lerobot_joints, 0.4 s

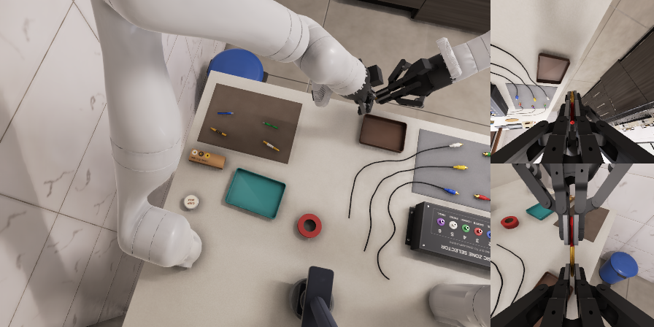R joints -13 55 -25 84 -32 66 130, 509 -92 137, -31 74 -60, 90 43 5, 6. L joints 7 32 -36 113 11 6 32, 482 -39 176, 30 -53 -79, 94 31 15, 5. Camera 27 162 903, 30 6 -95, 20 -98 0
{"right_j1.pos": -13.1, "right_j2.pos": 54.5, "right_j3.pos": -25.4, "right_j4.pos": 84.4, "right_j5.pos": -32.3, "right_j6.pos": 66.4, "right_j7.pos": 130.3, "right_grip.pos": 7, "left_j1.pos": 6.5, "left_j2.pos": 31.5, "left_j3.pos": -35.6, "left_j4.pos": 112.9, "left_j5.pos": 10.9, "left_j6.pos": 6.4, "left_j7.pos": 31.9, "left_grip.pos": 6}

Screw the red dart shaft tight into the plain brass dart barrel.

{"right_j1.pos": -13.1, "right_j2.pos": 54.5, "right_j3.pos": -25.4, "right_j4.pos": 84.4, "right_j5.pos": -32.3, "right_j6.pos": 66.3, "right_j7.pos": 130.4, "right_grip.pos": 0, "left_j1.pos": 3.5, "left_j2.pos": 33.0, "left_j3.pos": -40.5, "left_j4.pos": 112.6, "left_j5.pos": 32.3, "left_j6.pos": 7.9, "left_j7.pos": 55.5, "left_grip.pos": 0}
